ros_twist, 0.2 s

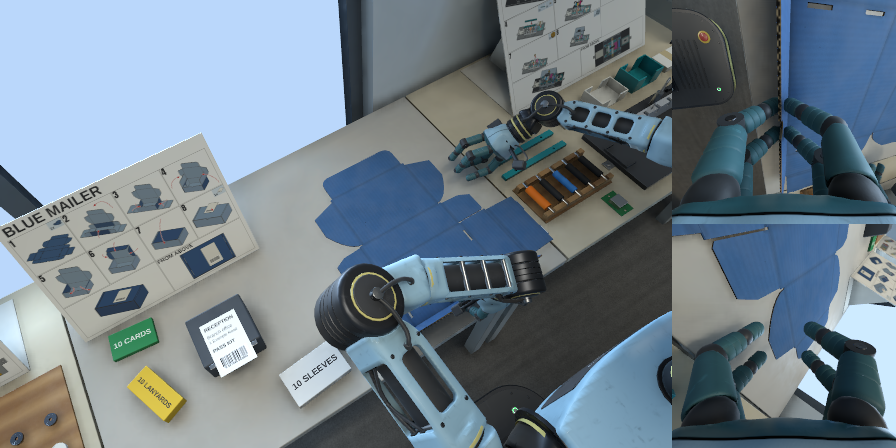R 616 -190 842, 24 74 -63, 18 61 78, 40, tips 19 -28 131, 19 28 131, -19 28 131, -19 -28 131. L 346 3 836, 28 0 -96, 96 -1 28, 0, tips 19 6 131, 19 -9 132, -19 -9 132, -19 6 132. Base. Camera 133 382 1752, 48 -22 -85, -51 -86 -6

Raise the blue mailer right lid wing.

right_twist: {linear: {x: 0.020, y: 0.030, z: -0.076}, angular: {x: 0.09, y: -0.02, z: -0.05}}
right_gripper: {position: 0.041}
right_thumb: {thumb_x: 0.000, thumb_y: 0.000, thumb_z: 0.000}
right_index: {index_x: 0.000, index_y: 0.000, index_z: 0.000}
right_middle: {middle_x: 0.000, middle_y: 0.000, middle_z: 0.000}
right_ring: {ring_x: 0.000, ring_y: 0.000, ring_z: 0.000}
left_twist: {linear: {x: 0.001, y: -0.001, z: 0.121}, angular: {x: -0.02, y: 0.14, z: 0.00}}
left_gripper: {position: 0.000}
left_thumb: {thumb_x: 0.000, thumb_y: -0.088, thumb_z: -0.066}
left_index: {index_x: 0.000, index_y: 0.125, index_z: -0.118}
left_middle: {middle_x: 0.000, middle_y: 0.126, middle_z: -0.115}
left_ring: {ring_x: 0.000, ring_y: -0.121, ring_z: -0.123}
cmd_vel: {linear: {x: 0.000, y: 0.000}, angular: {z: 0.00}}
